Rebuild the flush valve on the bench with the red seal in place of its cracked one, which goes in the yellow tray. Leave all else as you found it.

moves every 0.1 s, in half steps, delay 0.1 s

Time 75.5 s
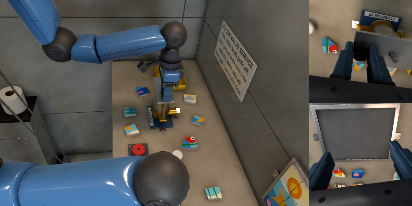C543 R508632294500600500471500596094e432596303 L519639408500600500477500597026e440591406

L503498501500390500500
L501498502500392500500
L501498502500392500500
L501498502500392500500
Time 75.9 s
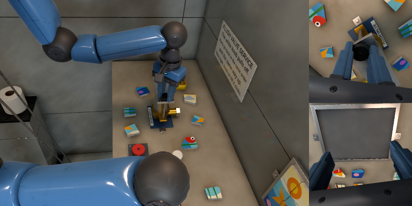C543 R508632294500600500471500596094e432596303 L519639407499600500408499539026e441591406

L501498502500392500500
L501498502500390500500
L501498502502390499500
L501498502502392499500
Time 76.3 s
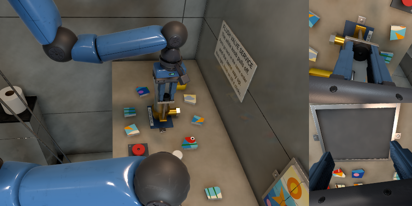C543 R508632294500600500471500596094e432596303 L519639407499600500405499467026e441591406

L501498502500392500500
L501498502500394500500
L501498502502414499500
L501498502502438499510
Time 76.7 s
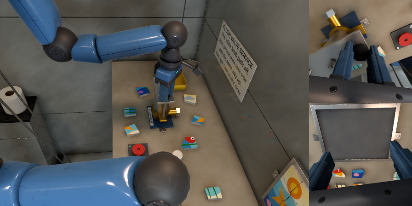C543 R508632294500600500471500596094e432596303 L519639407500600500457499410026e441591406

L500498500500462500500
L500498500500482500500
L500498500502494499500
hold
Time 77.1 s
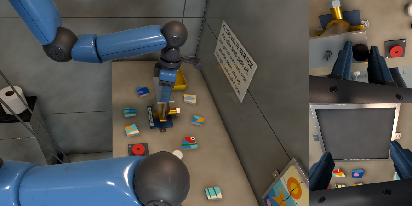C543 R508632294500600500471500596094e432596303 L520638408500600500481500402036e441591406

L498500501500500500500
hold
hold
hold
L500500500500524500500
